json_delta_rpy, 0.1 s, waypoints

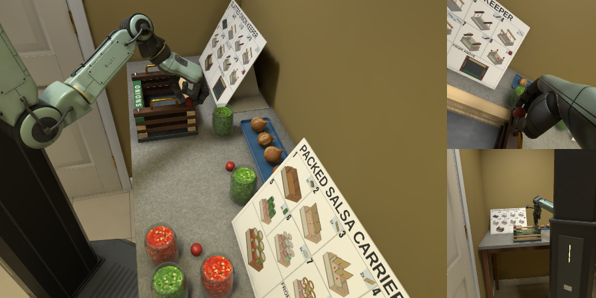R 244 431 137, -1 1 -100, 90 43 0, 18, tips 19 38 147, 30 76 149, 7 76 148, -13 51 68. Base. Camera 674 -304 711, -28 68 -68, 91 40 2

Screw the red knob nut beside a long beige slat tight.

{"arm": {"position": {"x": 1.9, "y": 0.5, "z": -1.9}, "rotation": {"roll": -0.5, "pitch": 0.0, "yaw": -10.7}, "grip": 0.04, "thumb": {"thumb_x": 3.6, "thumb_y": 25.6, "thumb_z": -9.4}, "index": {"index_x": -1.5, "index_y": -11.0, "index_z": -3.3}, "middle": {"middle_x": -0.1, "middle_y": -8.7, "middle_z": -3.3}, "ring": {"ring_x": 0.0, "ring_y": 0.1, "ring_z": -0.1}}, "base": {"forward": 0.9, "left": 0.0, "turn_left": 0.0}}
